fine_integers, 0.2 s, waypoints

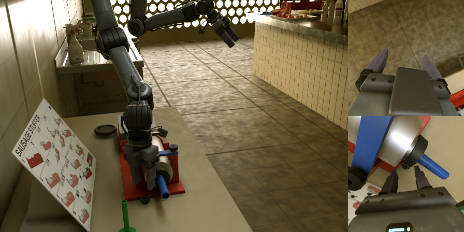R 350 -571 74, 0 0 -100, 97 -26 0, 46. L 466 275 347, 64 6 -77, -3 -99 -10, 94. Base. Camera 748 -1402 643, -31 88 -37, 95 32 -4
35007,-57140,7353,-24885,-19148,-68,4554,46613,27456,34667,-28750,964,-10396,9400,0,0,0

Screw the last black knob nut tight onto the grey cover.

35016,-57098,7102,-24929,-19171,-37,4554,46626,27489,34693,-28750,964,-10393,9400,2,-2,1
